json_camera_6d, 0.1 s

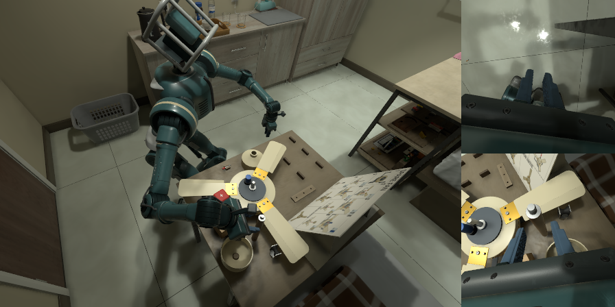R 70 222 681, 61 34 72, 29 74 -60, 42. L 229 -124 1325, -4 63 77, 19 76 -62, 18. Base. Camera 1607, 4 -64 -77
{"right": {"position": [0.070, 0.222, 0.681], "rotation": [0.739, -0.574, -0.353, 0.290, 0.744, -0.602], "gripper": 0.042}, "left": {"position": [0.229, -0.124, 1.325], "rotation": [0.981, -0.128, 0.149, 0.193, 0.764, -0.616], "gripper": 0.018}, "base": [0.000, 0.000, 0.000]}

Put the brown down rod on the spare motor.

{"right": {"position": [0.087, 0.229, 0.698], "rotation": [0.738, -0.576, -0.351, 0.292, 0.742, -0.604], "gripper": 0.042}, "left": {"position": [0.229, -0.124, 1.325], "rotation": [0.981, -0.128, 0.148, 0.193, 0.763, -0.617], "gripper": 0.018}, "base": [0.000, 0.000, 0.000]}
